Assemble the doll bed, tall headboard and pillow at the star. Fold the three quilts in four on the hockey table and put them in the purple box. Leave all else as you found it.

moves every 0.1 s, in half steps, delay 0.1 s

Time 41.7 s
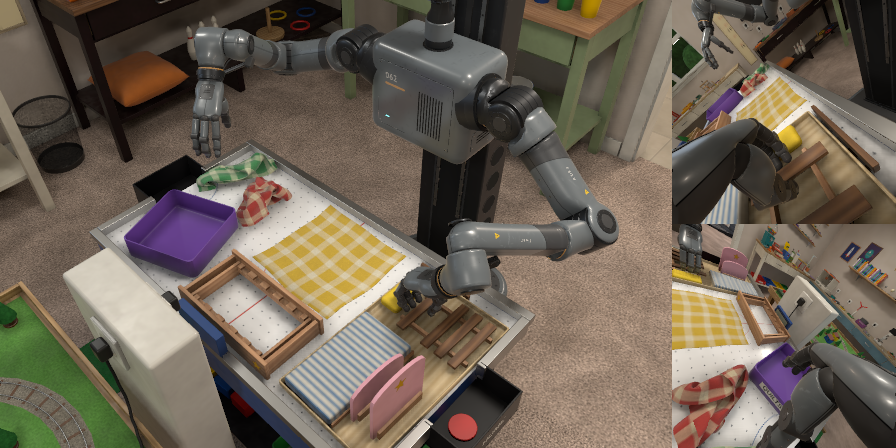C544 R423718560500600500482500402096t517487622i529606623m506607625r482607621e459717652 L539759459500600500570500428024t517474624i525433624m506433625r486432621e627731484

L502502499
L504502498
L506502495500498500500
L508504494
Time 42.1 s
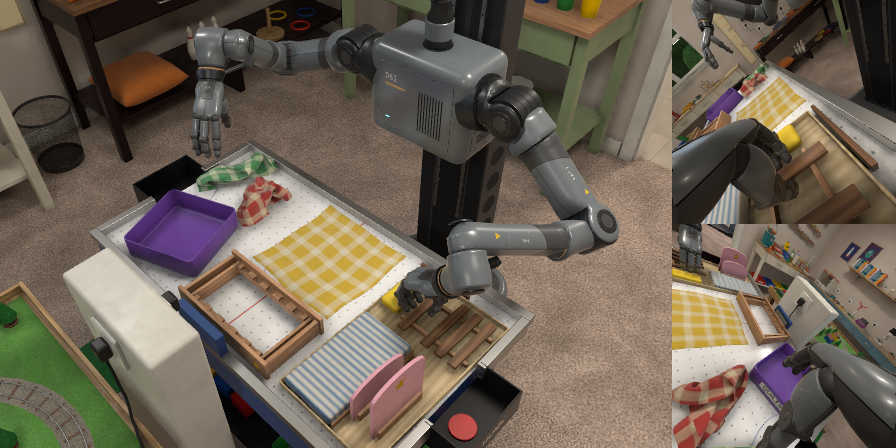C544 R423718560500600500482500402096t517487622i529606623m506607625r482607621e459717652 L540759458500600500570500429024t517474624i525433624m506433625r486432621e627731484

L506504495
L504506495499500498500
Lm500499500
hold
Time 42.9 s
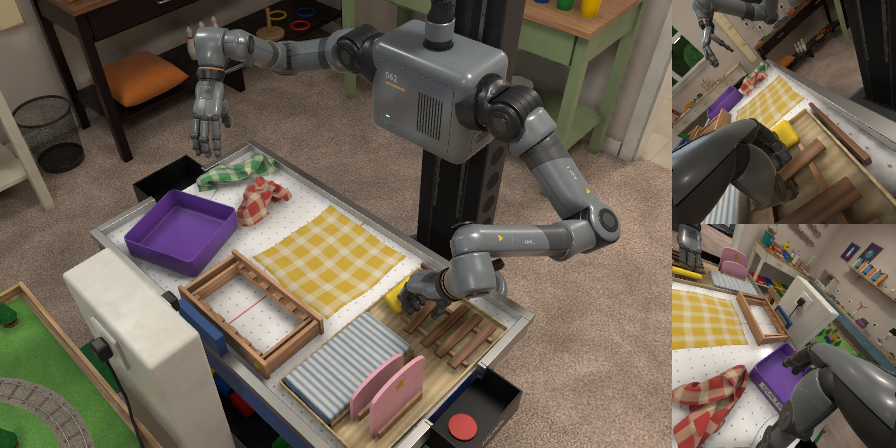C544 R423718560500600500483500402096t517487622i529606623m506607625r482607621e459717652 L541760457500600500570500429023t517474624i525433624m506435624r486433621e628731484

Lt500495500r500505500
Lt500495500i500504500m500505500r500505500
Lt500498499i500501500m500500499r500506500
Lt501493498i500502499m500501499
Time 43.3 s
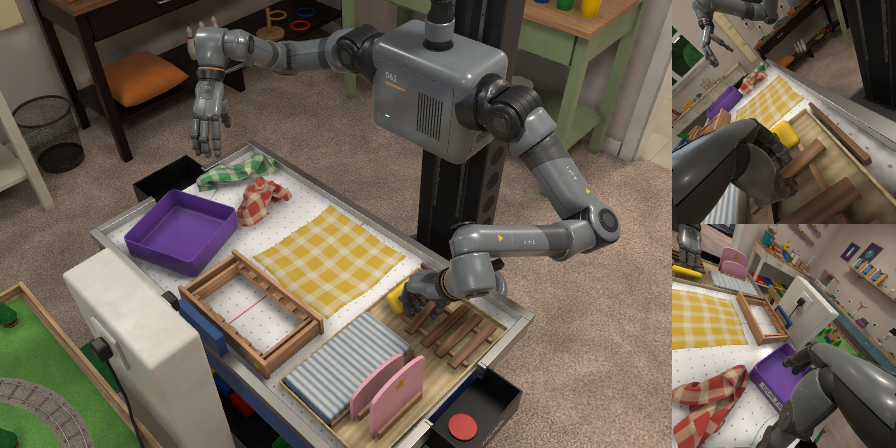C544 R423718560500600500482500402096t517487622i529606623m506607625r482607621e459717652 L541760457500600500570500429017t517471624i525436625m506439625r486438621e628731484

Lt501488496i500505498m500502498
Lt501486496i500506498m500503499r500502499
Lr500503499
hold
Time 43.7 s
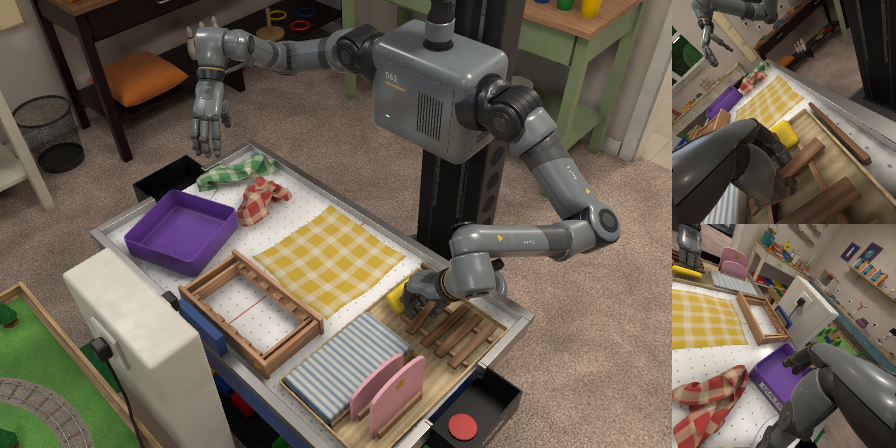C544 R423718560500600500482500402096t517487622i529606623m506607625r482607621e459717652 L541760457500600500570500429015t517469623i525436624m506438624r486441621e628731484

Lr500502499
Lm500503499
hold
L500498500
L500488500
L500474500
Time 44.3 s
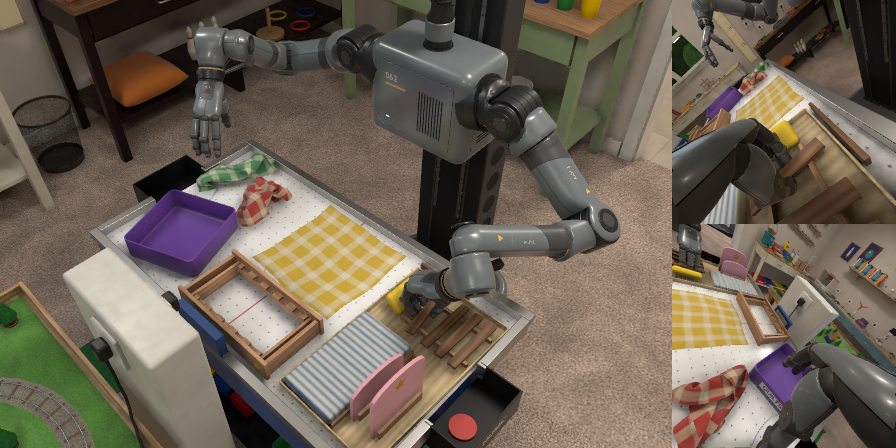C544 R423718560500600500482500402096t517487622i529606623m506607625r482607621e459717652 L541760457500600500570500429015t517469623i525436624m506438624r486441621e628731484

L497456499
L490446498
L462452493500504500500
L433468488500506500500
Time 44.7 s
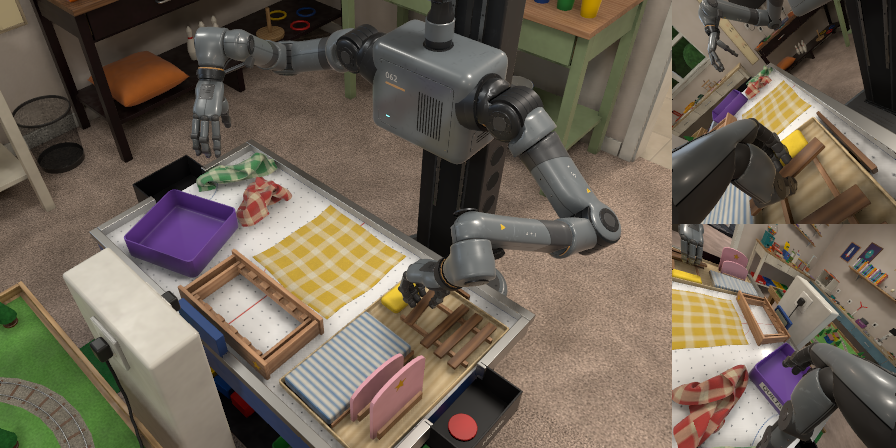C544 R423718560500600500483500402096t517487622i529606623m506607625r482607621e459717652 L539750457500600500570500429015t517469623i525436624m506438624r486441621e626728481

L414482486500506500500
L408492487500506500500
L408496487500506500500
L409496489499506503500
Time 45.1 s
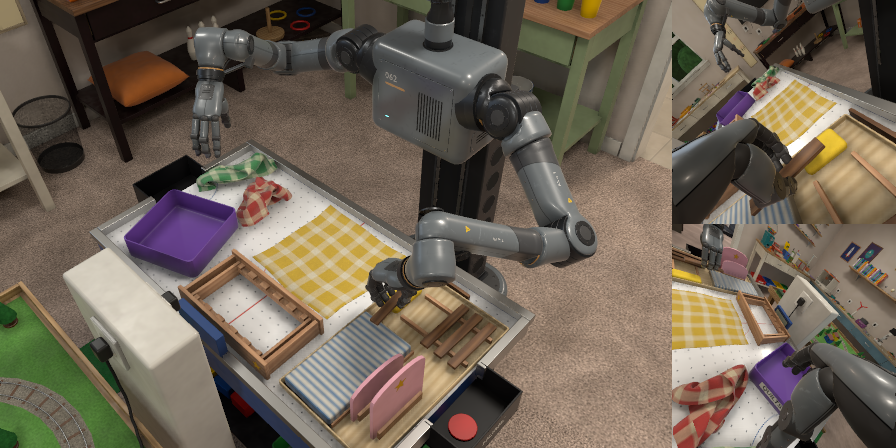C544 R423718560500600500482500402096t517487622i529606623m506607625r482607621e459717652 L521747454501600500566500425015t517469623i525436624m506438624r486441621e611727471

L408496487499506503500
L408496487498506501500
L407496485498506501500
L408496487499506503500
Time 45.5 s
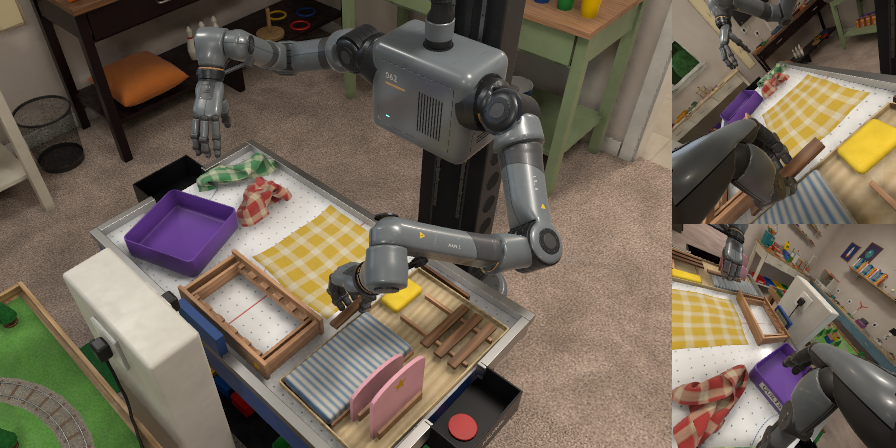C544 R423718560500600500482500402096t517487622i529606623m506607625r482607621e459717652 L498746450501600500562499422015t517469623i525436624m506438624r486441621e587723465

L408498487501506502500
L408498487500506500500
L407500485498506501500
L409504486
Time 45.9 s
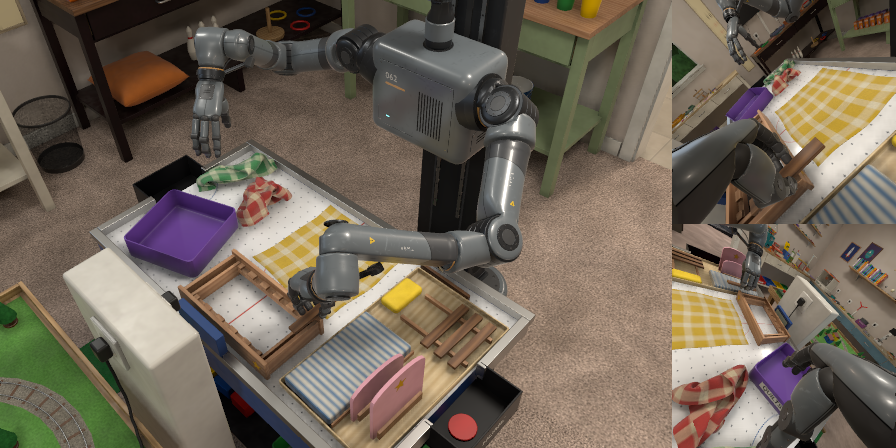C544 R423718560500600500482500402096t517487622i529606623m506607625r482607621e459717652 L481745448501600500559500419015t517469623i525436624m506438624r486441621e571718464

L424512488499502503500
L440520488
L457522491
L469518493498500501500
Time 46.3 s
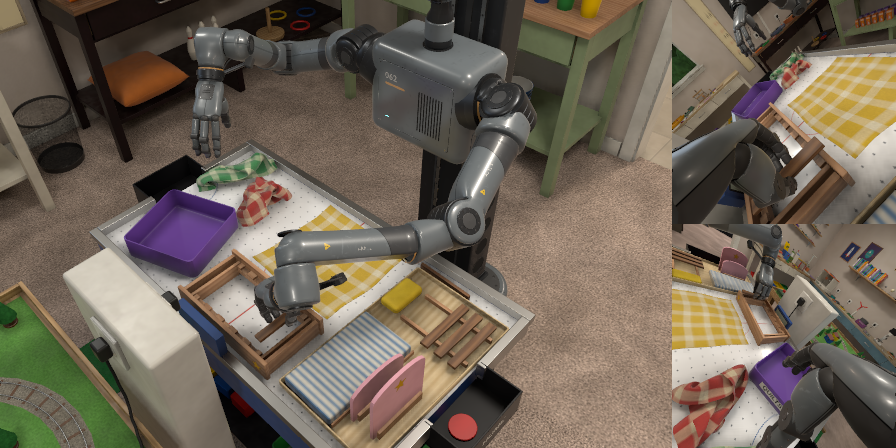C544 R423718560500600500482500402096t517487622i529606623m506607625r482607621e459717652 L465749445500600501557500418015t517469623i525436624m506438624r486441621e550709469

L485510497
hold
hold
hold
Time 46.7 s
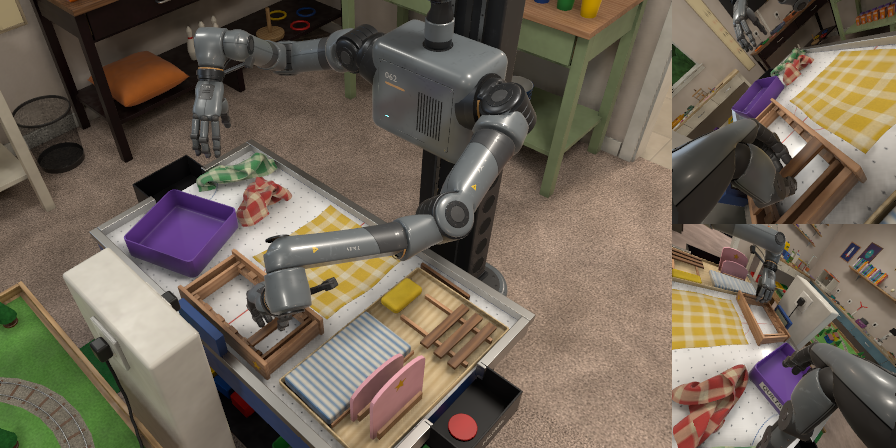C544 R423718560500600500482500402096t517487622i529606623m506607625r482607621e459717652 L463750445500600500557500418015t517469623i525436624m506438624r486441621e547707470

L500500500
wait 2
L498500501
L496502502500498500500
L496504502500494500500
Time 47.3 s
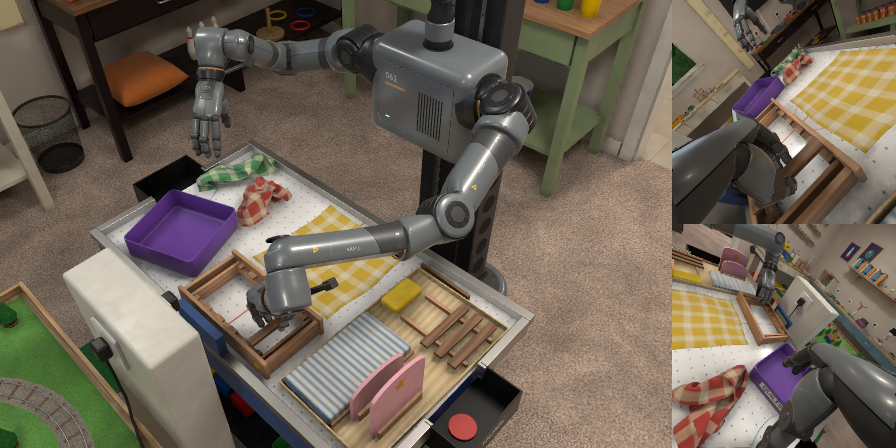C544 R423718560500600500483500402096t517487622i529606623m506607625r482607621e459717652 L463750445500600500558500418015t517469623i525436624m506438624r486441621e547707470

L496504502500494500500
L496504500500496500500
L496502502500496500500
L498502501
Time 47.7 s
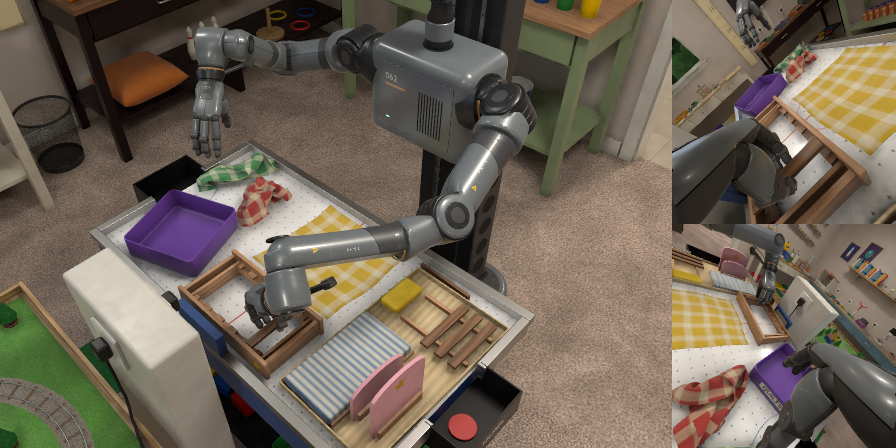C544 R423718560500600500483500402096t517487622i529606623m506607625r482607621e459717652 L462751445500600500561500420015t517469623i525436624m506438624r486441621e547708470

L500500500
hold
hold
hold
L500502500
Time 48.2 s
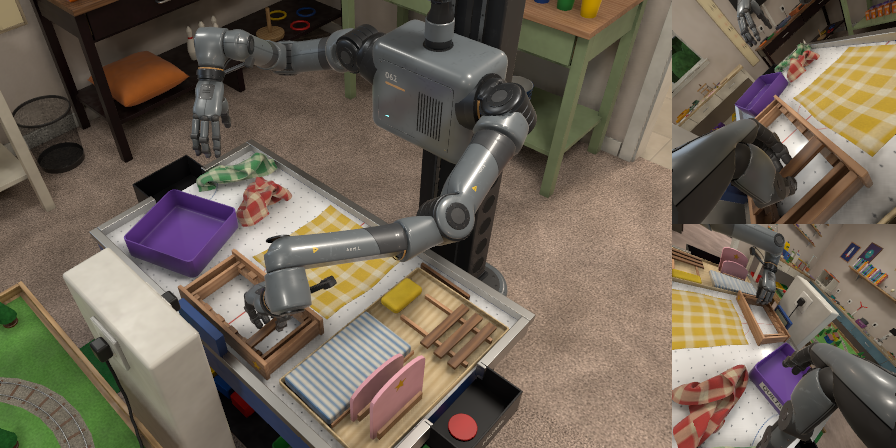C544 R423718560500600500482500402096t517487622i529606623m506607625r482607621e459717652 L461751445500600500561500421015t517469623i525436624m506438624r486441621e548708470

hold
L503506501
L503510501
L500510500
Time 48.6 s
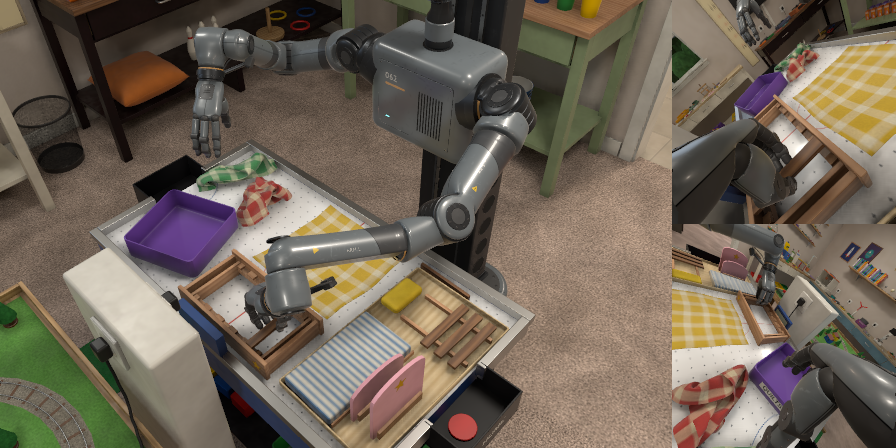C544 R423718560500600500482500402096t517487622i529606623m506607625r482607621e459717652 L462752445500600500561500421015t517469623i525436624m506438624r486442621e548709470

L498508501
L500510500
L500510500
L500510500
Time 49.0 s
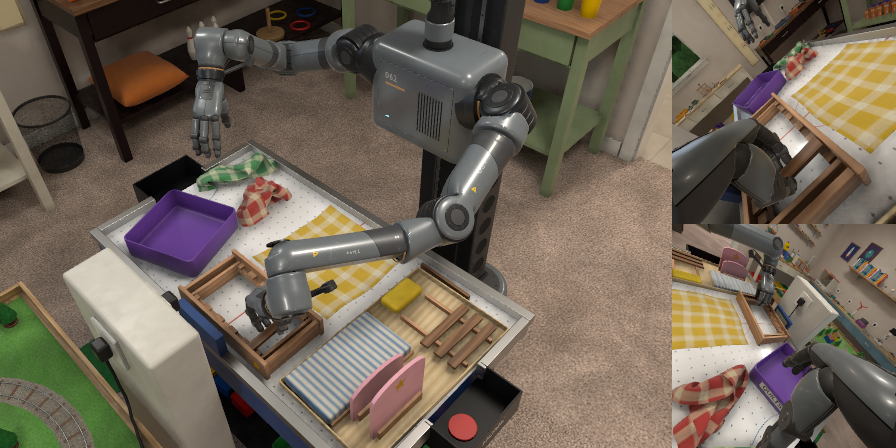C544 R423718560500600500482500402096t517487622i529606623m506607625r482607621e459717652 L462754445500600500561500421015t517469623i525436624m506438624r486442621e548709471

L500510500
L500510500
L500510500
L500510500
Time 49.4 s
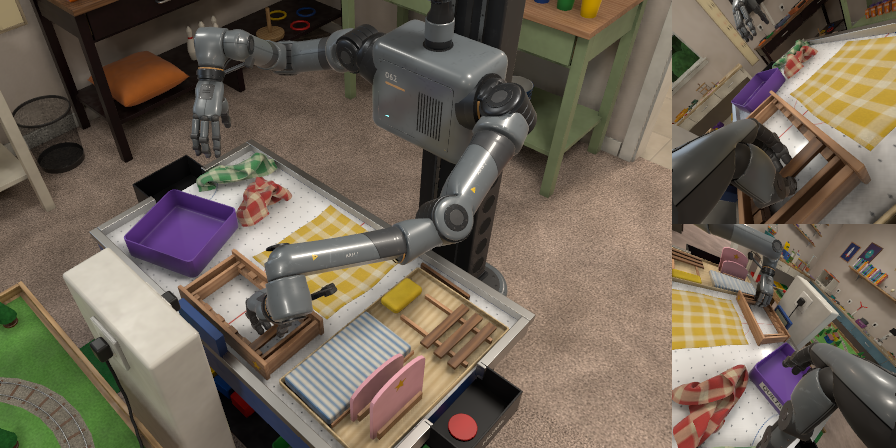C544 R423718560500600500482500402096t517487622i529606623m506607625r482607621e459717652 L462756445500600500561500421015t517469623i525436624m506438624r486442621e547710471

L500508500t501488497m500504498r500500501
L500500500
hold
Lr500503499
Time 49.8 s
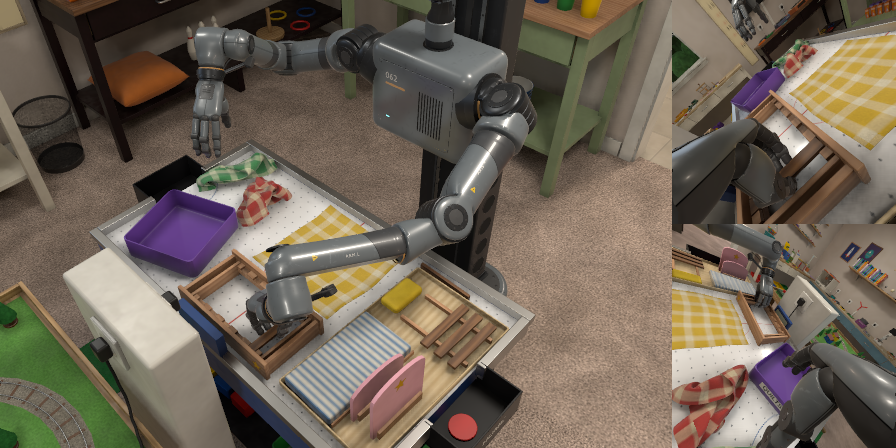C544 R423718560500600500483500402096t517487622i529606623m506607625r482607621e459717652 L461757445500600500561500421015t517469623i525436624m506438624r486441622e547710471

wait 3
Lt500491498i500505499m500503500r500502499
Lt500496499i500502500m500501500r500501500
Lt500501500i500499500m500499500r500499500
L502500499t500501500
Lt500502500i500498500m500498500r500498500
Lt500502500i500497500m500497500r500497500
hold
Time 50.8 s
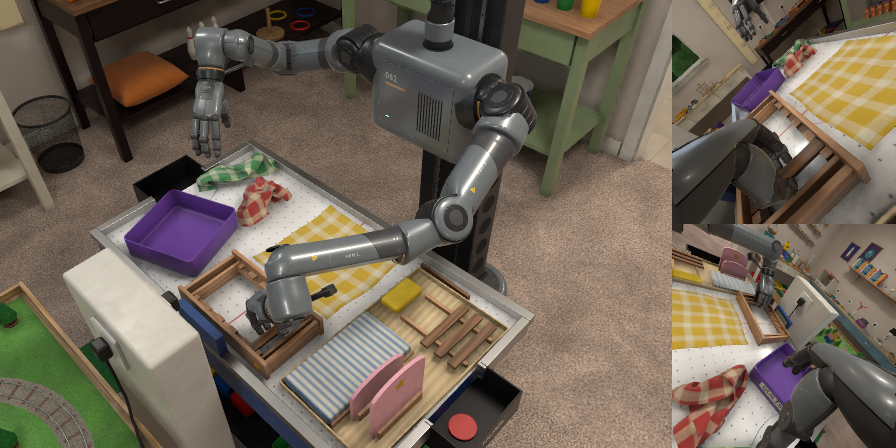C544 R423718560500600500482500402096t517487622i529606623m506607625r482607621e459717652 L462757445500600500561500421019t517471624i525434624m506437624r486439622e547710471

Lt500503500
Li500501500
Lt500503500i500502500
Lt500503500
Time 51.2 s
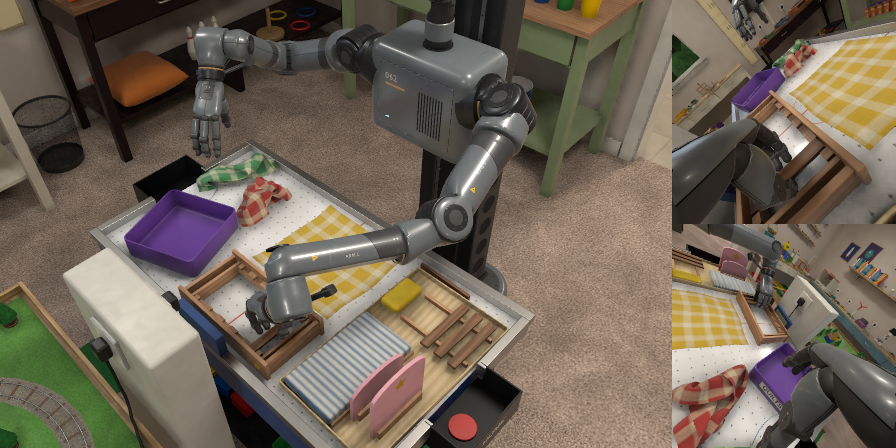C544 R423718560500600500482500402096t517487622i529606623m506607625r482607621e459717652 L462757445500600500561500421022t517473623i525433624m506435624r486437622e547710471

L500500500
hold
hold
L500488500
